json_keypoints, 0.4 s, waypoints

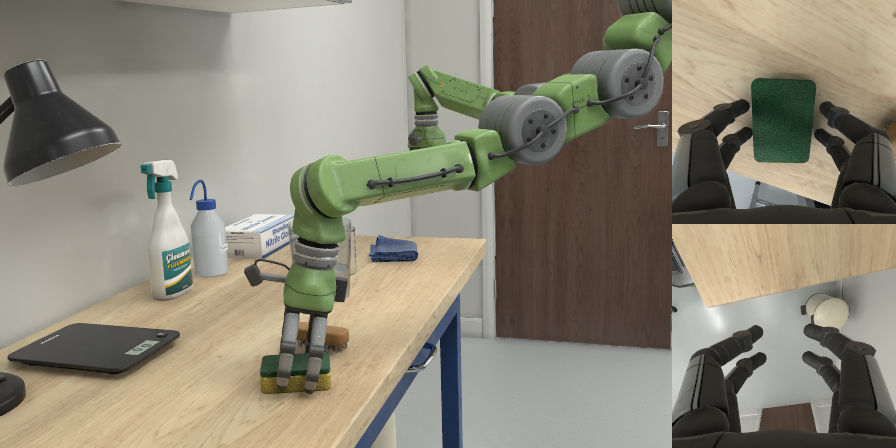R 603 -399 126, 0 0 -100, 99 -17 0, 45, tips 18 -31 146, 18 30 146, -18 30 147, -18 -30 146. L 560 581 23, 20 8 -98, 38 -93 0, 78, tips 18 47 146, 18 -47 147, -18 -47 147, -18 47 147. Camera 150 1498 423, 34 -92 -20, -94 -34 -5
{"right": {"points": [602.8, -398.3, 245.9, 571.2, -393.1, 125.8, 634.9, -404.1, 126.0], "thumb": [18.1, -30.5, 146.1], "index": [18.4, 30.2, 146.5], "middle": [-18.4, 30.3, 146.5], "ring": [-18.4, -30.2, 146.5]}, "left": {"points": [536.5, 571.7, 140.6, 578.4, 535.6, 23.4, 541.4, 626.2, 23.1], "thumb": [18.4, 47.2, 146.4], "index": [18.4, -46.7, 146.6], "middle": [-18.4, -46.7, 146.6], "ring": [-18.4, 46.7, 146.6]}}

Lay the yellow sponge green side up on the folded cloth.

{"right": {"points": [602.8, -398.5, 245.7, 571.1, -393.3, 125.6, 634.9, -404.4, 125.8], "thumb": [18.1, -31.2, 146.3], "index": [18.4, 29.9, 146.5], "middle": [-18.4, 30.9, 146.8]}, "left": {"points": [536.5, 571.6, 140.7, 575.7, 542.2, 23.5, 544.1, 619.4, 23.2], "thumb": [18.4, 38.1, 146.5], "index": [18.4, -38.8, 146.6], "middle": [-18.4, -38.8, 146.6], "ring": [-18.4, 38.8, 146.6]}}
